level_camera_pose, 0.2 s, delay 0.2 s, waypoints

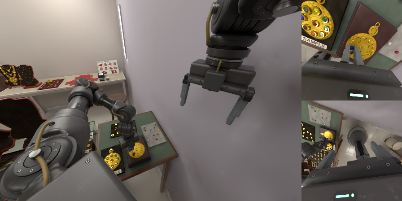R 147 175 216, 0 100 0, 78 0 -62, 110. L -130 631 367, 0 100 0, 82 0 58, 12. Base. Camera 714, 0 56 83, 100 0 0
R537544304500600500578500438110 L468658342500600500582500558012 B500500500

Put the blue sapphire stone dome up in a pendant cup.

L468661342500600500581500558000 B500500499
